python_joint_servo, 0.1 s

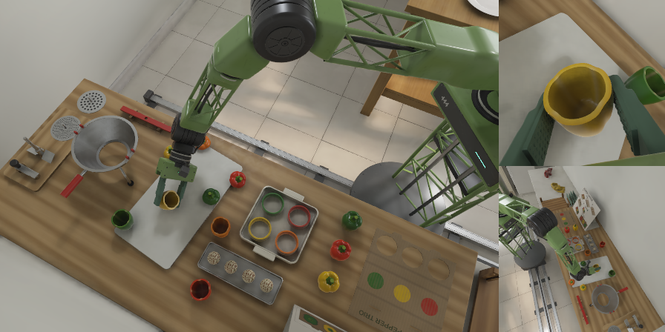R joints 11 69 84 95 53 -19, 1067 0 59, 48 72 -51, 75 -3 66, 56. Torso joints 870. Base. Camera 908 403 1055, -11 -43 -90, -97 24 1
arm.servo_j([0.193, 1.208, 1.470, 1.658, 0.928, -0.334])
arm.gripper.move(0.056)
torso.move(0.870)
base.move(0.000, 0.000, 0.000)

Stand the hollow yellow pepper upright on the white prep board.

arm.servo_j([0.190, 1.205, 1.504, 1.763, 0.927, -0.186])
arm.gripper.move(0.053)
